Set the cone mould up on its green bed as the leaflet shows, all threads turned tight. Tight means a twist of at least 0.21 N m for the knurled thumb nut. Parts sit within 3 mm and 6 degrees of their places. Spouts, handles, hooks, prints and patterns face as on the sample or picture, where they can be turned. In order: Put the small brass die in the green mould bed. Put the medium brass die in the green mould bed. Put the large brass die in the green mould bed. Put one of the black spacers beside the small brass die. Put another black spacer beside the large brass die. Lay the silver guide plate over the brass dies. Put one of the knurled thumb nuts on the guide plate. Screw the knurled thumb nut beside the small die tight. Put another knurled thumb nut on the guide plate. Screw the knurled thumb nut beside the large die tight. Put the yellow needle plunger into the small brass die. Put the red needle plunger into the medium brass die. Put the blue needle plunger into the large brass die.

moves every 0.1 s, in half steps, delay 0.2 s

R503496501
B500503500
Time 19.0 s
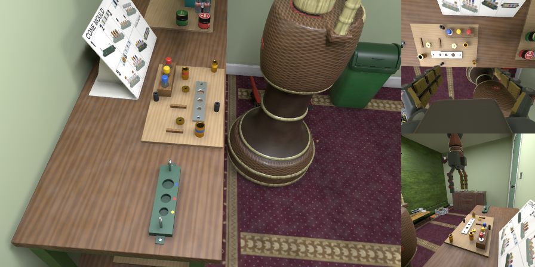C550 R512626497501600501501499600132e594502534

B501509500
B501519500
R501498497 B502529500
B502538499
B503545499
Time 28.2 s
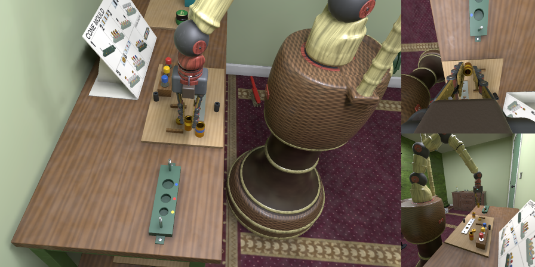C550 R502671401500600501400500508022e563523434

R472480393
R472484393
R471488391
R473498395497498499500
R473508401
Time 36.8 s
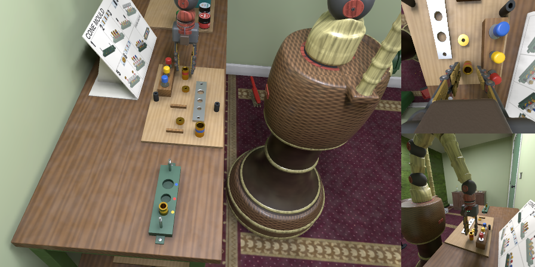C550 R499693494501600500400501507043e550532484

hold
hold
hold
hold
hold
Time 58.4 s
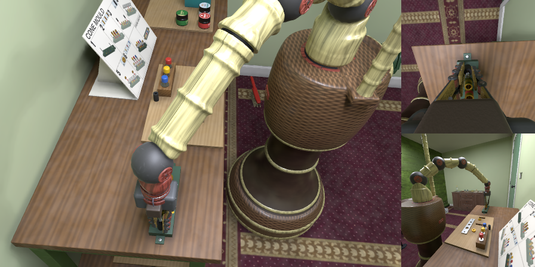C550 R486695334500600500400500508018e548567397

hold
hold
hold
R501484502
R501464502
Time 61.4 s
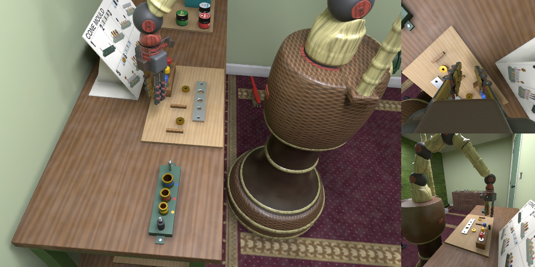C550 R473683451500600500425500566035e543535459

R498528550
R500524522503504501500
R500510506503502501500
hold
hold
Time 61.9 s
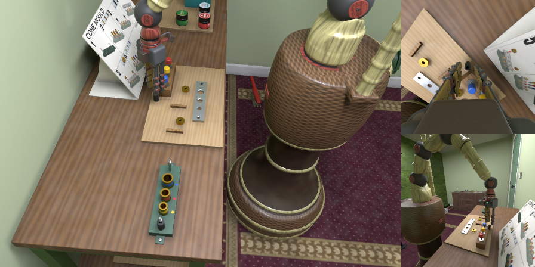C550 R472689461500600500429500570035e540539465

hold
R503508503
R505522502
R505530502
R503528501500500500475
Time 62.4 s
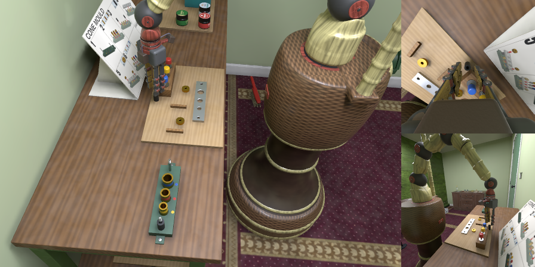C550 R472691461500600500429500570035e539540464

R501524502
R503520501
R503510501
hold
hold
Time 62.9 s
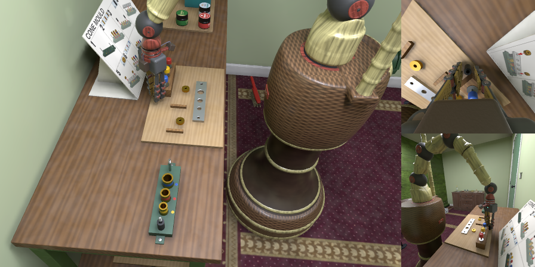C550 R472698461501600500429500570024e536545464

hold
R503478497
R507458484498496501500
R511446452499488503500
R521450423500480500500
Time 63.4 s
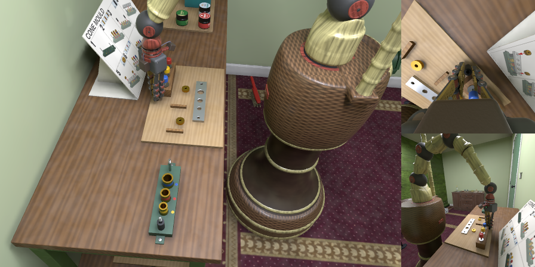C550 R473693458500600500427500568018e538542464

R522458403502476499500
R523466396499474498500
R522472394497472499500
R523472396497472499500
R525472395498474501500
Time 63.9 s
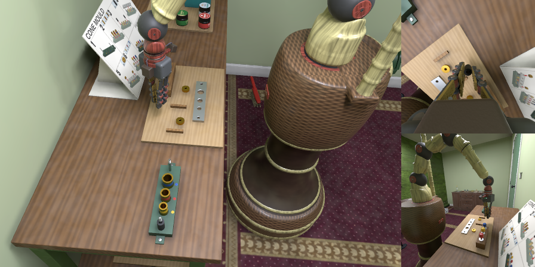C550 R478684432500600501413500550018e545535451

R525472395498474501500
R527472395499472498500
R525472395499472498500
R523472396497474499500
R523474396498474501500
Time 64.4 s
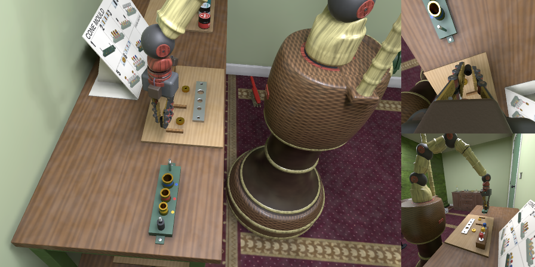C550 R484678406500600501404500530018e551533437

R525478400498474501500
R522486409498476501500
R516502438497484499500
R508518467497492499500
R504516490
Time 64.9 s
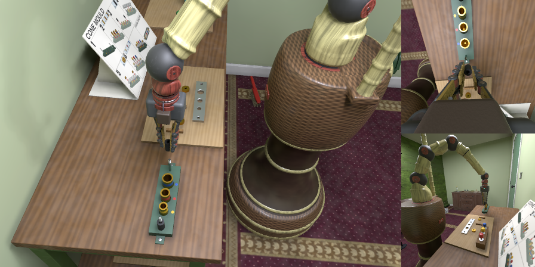C550 R490675381500600501400500508018e555534425

hold
hold
hold
hold
R501508502
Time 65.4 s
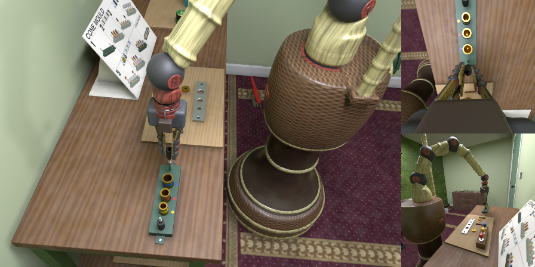C550 R490677381500600500400500508018e555535424

R501518502
R501520502
R500516500
R501522502
R503536503
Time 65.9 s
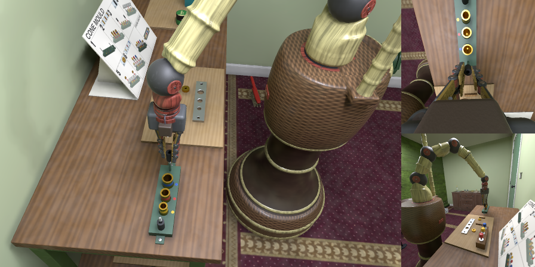C550 R490681380500600500400500508018e553538423

R503546503
R503550501
R503544501
R501530502
R501512504
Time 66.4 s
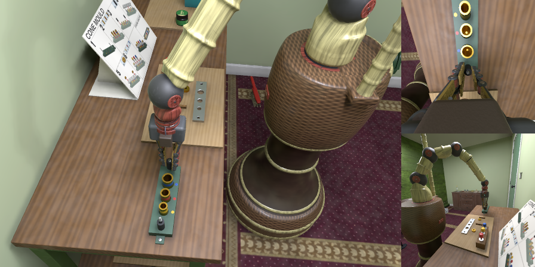C550 R490693380500600500400500508018e549545420

hold
hold
hold
R503498501500498500511
hold
hold
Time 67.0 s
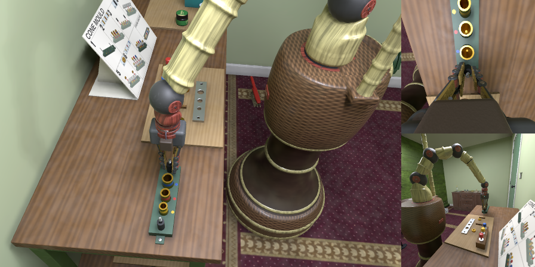C550 R490695380500600500400500507018e548547420

hold
hold
R501496502
hold
hold
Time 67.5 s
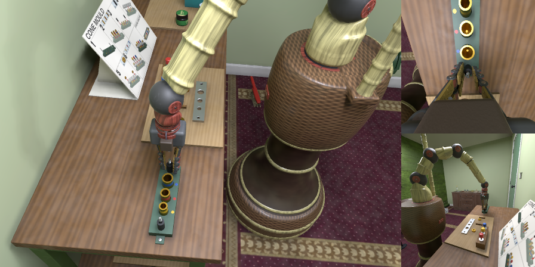C550 R490696380500600500400500507028e548547420

R503484501
R503464501
R503436503500502500500
R506410509
R511414532500500500528
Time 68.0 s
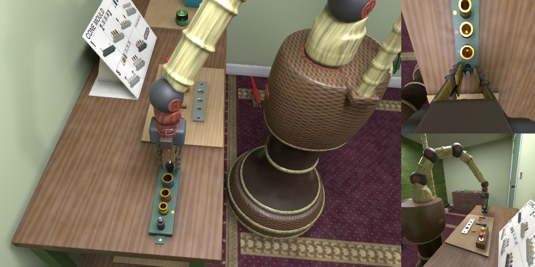C550 R490689380500600500400500507029e550542422

R521446569
R532484597
R534504607
R534514607502500499500
R534516607
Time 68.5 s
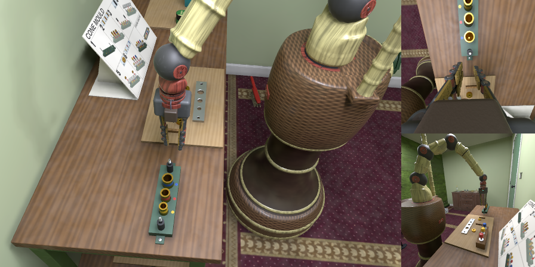C550 R495678398500600499400500508033e557530433

R536516606
R536514606
R534516607
R534516607
R534516607
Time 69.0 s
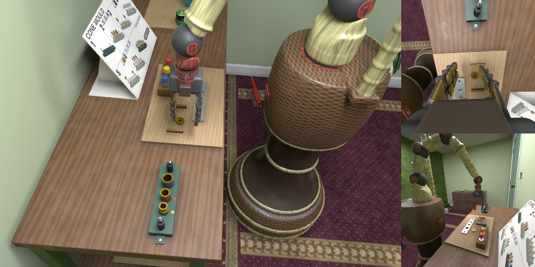C550 R503683423500600499400500507057e559526447

R534514607
R533518605
R533524599
R525528578503500501500
R515532548
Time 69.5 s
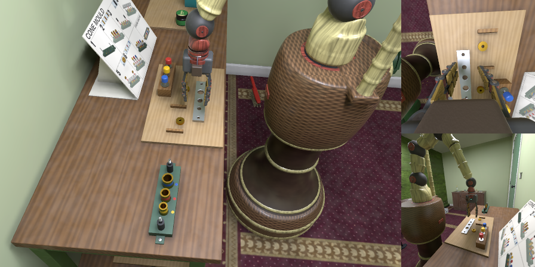C550 R512689453500600499400500507057e559526461

R506526521
R502512506
hold
hold
hold
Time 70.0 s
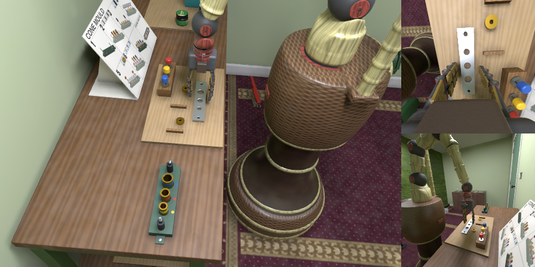C550 R513694460500600500400500507057e556529463

R503512503
R504526505500498500474
R504532505
R501524502
R503514501
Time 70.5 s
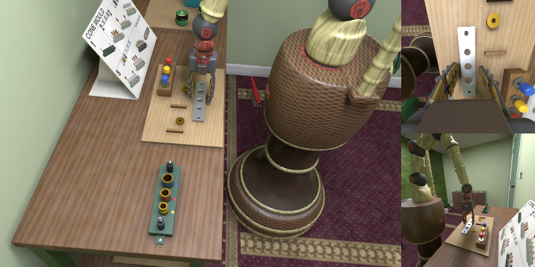C550 R514698460500600500400500506057e553532463

hold
hold
hold
R502474499
R500452489
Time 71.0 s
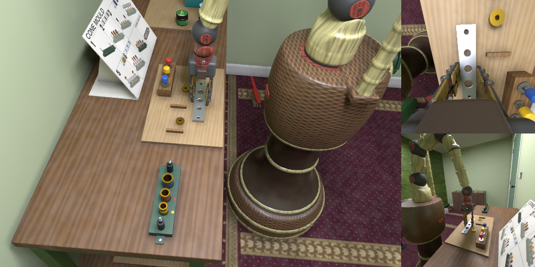C550 R514701460500600500400500506042e552534463

R494434464
R493432434
R485442409
R484462395
R480474390
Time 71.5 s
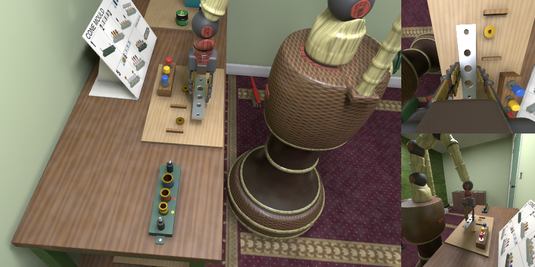C550 R512688450500600501400500507041e561525457

R480478390
R478478390
R480480390
R475478389496502500500
R473480390
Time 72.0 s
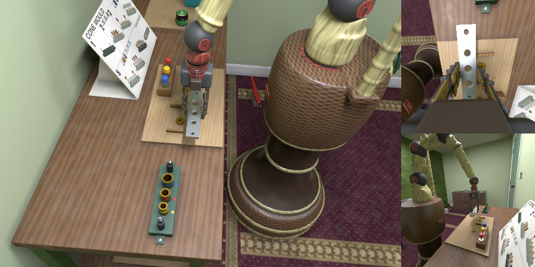C550 R506682418500600501400500506041e561526442

R470480392
R470480392498500501500
R468478392
R469478394
R467478395
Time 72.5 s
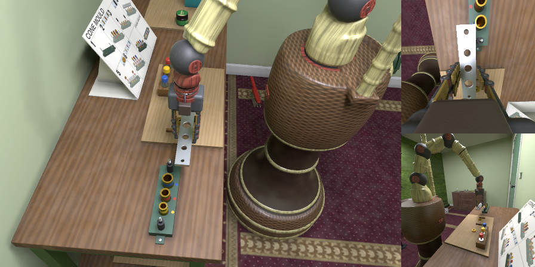C550 R500678392500600501400500507041e559531428

R465480396
R464484400
R468492409
R479506437
R489518468
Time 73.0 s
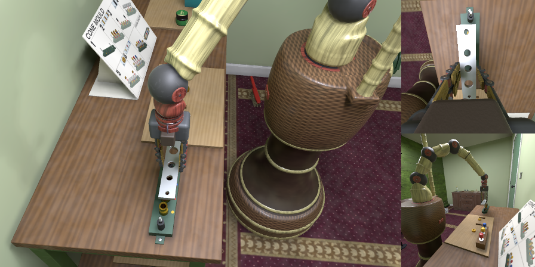C550 R490675362500600501400500507041e555540415

R497516493
hold
hold
hold
R503510501
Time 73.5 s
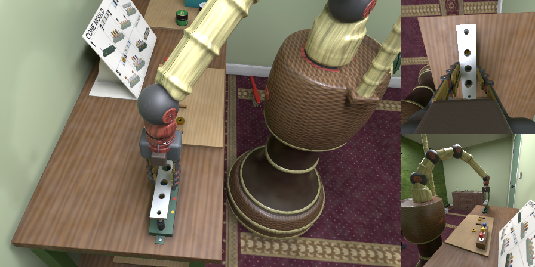C550 R488678358500600500400500507041e553544412

R502524499
R503526501
R503516501
R503512501
R503518503
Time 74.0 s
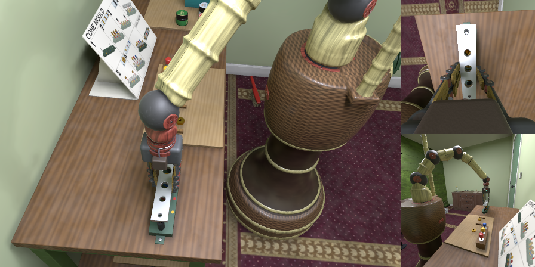C550 R488684357500600500400500507041e551547411

R503526501
R501526502
R501514502
hold
hold
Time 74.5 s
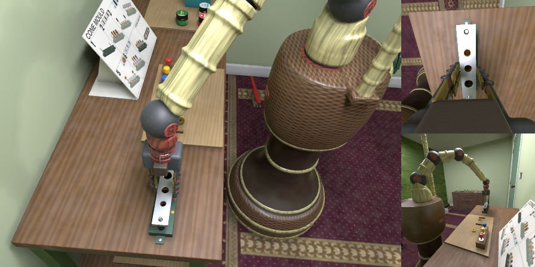C550 R488690357500600500400500507042e550551409

R503498501500500500510
R503498501500500500509
hold
hold
hold
hold
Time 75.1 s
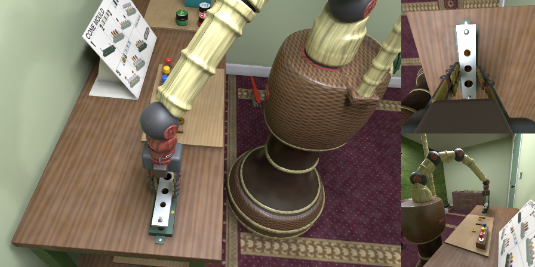C550 R488690357500600500400500507050e550552409

R503484503
R502466506
R504450522500494500494
R507446551500486500500
R511456582500478500500
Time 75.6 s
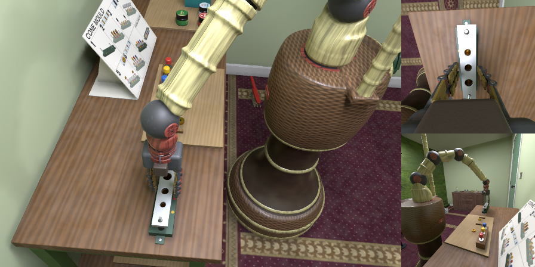C550 R488687358500600500400500507050e551548411

R511476599500474500500
R512496605500472500500
R512508605500470500500
R512512605502470499500
R514512604502470499500
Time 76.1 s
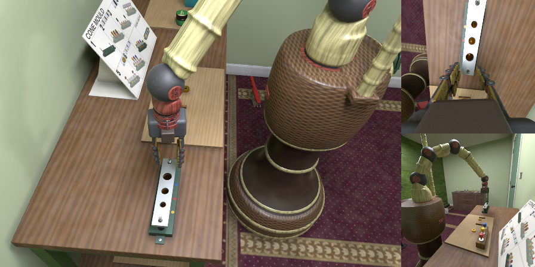C550 R490680380500600499401500485045e554537425

R514512604503470501500
R514514606503470501500
R513514607503470501500
R512514605500472500500
R512516601500472500500
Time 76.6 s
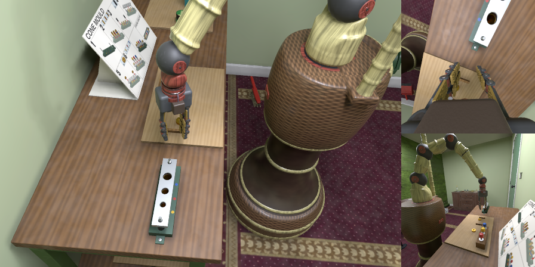C550 R493685408500600500409500459045e553533438

R513522596502474499500
R511528575503480501500
R504530543503488501500
R505524517
hold
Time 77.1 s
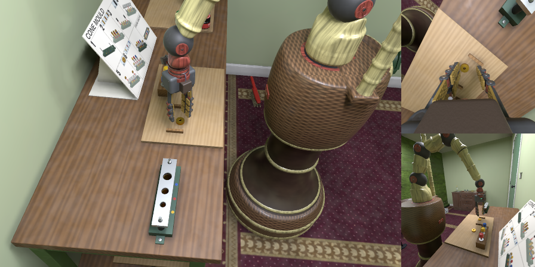C550 R495691431500600499420499440045e550534448

hold
hold
hold
R503512503
R504526505500500500474
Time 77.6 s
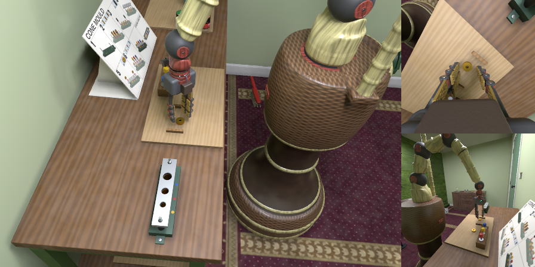C550 R496694432500600500421500439045e549535448

R504532505
R501524502
R503514501
hold
R503496503
